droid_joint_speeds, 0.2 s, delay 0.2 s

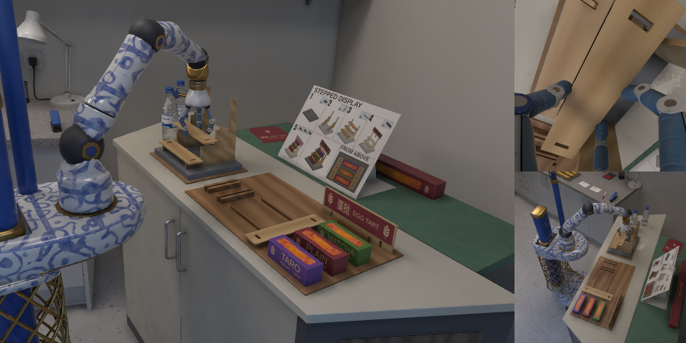R joints -9 33 26 85 -16 65 39, 521 228 124, 2 0 -100, 100 -1 2, 62, tips 0 -46 146, 30 19 146, -30 19 147. Torso joints 581. Base. Camera -254 -1222 675, 54 75 -39, 82 -56 6

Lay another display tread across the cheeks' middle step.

[0.00, 0.00, 0.00, 0.02, 0.00, -0.03, 0.01, 0.67, 0.000, 0.000, 0.000, 0.000, 0.000, 0.000, 0.000, 0.000, 0.000, 0.000, 0.000, 0.000, 0.00]
